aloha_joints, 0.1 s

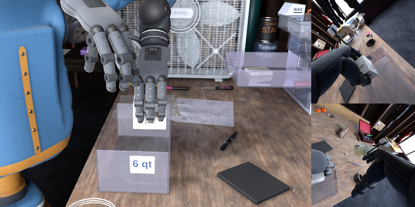R joints 120 4 -87 91 -102 92 -93, 490 68 273, 0 0 -100, 100 0 0, 96, tips 17 -13 122, 29 106 124, 6 107 125, -18 107 121. L joints -30 128 34 129 93 -31 27, 440 194 155, 1 0 -100, -74 68 0, 55, tips 16 -10 124, 27 -81 125, 6 -81 125, -16 -81 121. Torso joints 356. Camera 964 -249 437, -69 62 -36, 67 75 1
[-0.515, 2.240, 0.600, 2.254, 1.630, -0.539, 0.466, 0.57, 0.016, -0.010, 0.124, 0.027, -0.081, 0.125, 0.006, -0.081, 0.125, -0.016, -0.081, 0.121, 2.093, 0.074, -1.519, 1.594, -1.786, 1.612, -1.631, 1.00, 0.017, -0.013, 0.122, 0.029, 0.106, 0.124, 0.006, 0.107, 0.125, -0.018, 0.107, 0.121, 0.356]

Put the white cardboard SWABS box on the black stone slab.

[-0.519, 2.224, 0.619, 2.197, 1.732, -0.570, 0.347, 0.41, 0.017, -0.023, 0.123, 0.026, -0.073, 0.124, 0.006, -0.076, 0.124, -0.016, -0.079, 0.121, 2.093, 0.074, -1.519, 1.595, -1.786, 1.612, -1.631, 1.00, 0.017, -0.013, 0.122, 0.029, 0.106, 0.124, 0.006, 0.107, 0.125, -0.018, 0.107, 0.121, 0.356]
